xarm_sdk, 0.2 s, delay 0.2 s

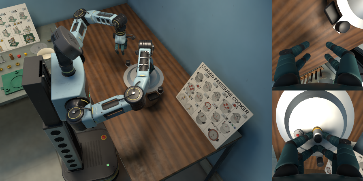R 465 66 230, 4 4 -100, 91 41 6, 17, tips 19 -16 130, 19 17 130, -19 5 126, -19 -5 126. L 363 296 233, 0 0 -100, -41 -91 0, 39, tips 18 28 131, 19 -28 131, -19 -27 131, -19 27 131. Base. Camera 203 -863 1282, 13 61 -78, 98 -22 0
right.set_servo_cartesian([464.5, 65.6, 229.6, 176.8, -1.1, 114.4])
right.set_gripper_position(128)
right.move_thumb(19.4, -16.2, 129.7)
right.move_index(18.6, 16.8, 130.4)
right.move_middle(-18.6, 4.9, 126.0)
right.move_ring(-18.6, -4.8, 126.1)
left.set_servo_cartesian([362.5, 295.5, 233.0, -179.8, 0.1, -24.0])
left.set_gripper_position(300)
left.move_thumb(18.0, 27.7, 131.3)
left.move_index(18.6, -27.9, 131.0)
left.move_middle(-18.6, -27.5, 131.2)
left.move_ring(-18.6, 27.3, 130.9)
base.move(0.0, 0.0, 0.0)

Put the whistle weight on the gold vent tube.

right.set_servo_cartesian([464.1, 65.0, 221.7, 177.1, -0.5, 114.4])
right.set_gripper_position(21)
right.move_thumb(19.4, -9.2, 127.6)
right.move_index(18.6, 3.8, 125.4)
right.move_middle(-18.6, -3.2, 122.1)
right.move_ring(-18.6, 3.2, 122.1)
left.set_servo_cartesian([363.5, 295.7, 232.7, -179.8, 0.2, -24.0])
left.set_gripper_position(301)
left.move_index(18.6, -27.6, 131.0)
left.move_middle(-18.6, -27.3, 131.2)
left.move_ring(-18.6, 27.2, 131.2)
base.move(-0.1, 0.0, 0.0)
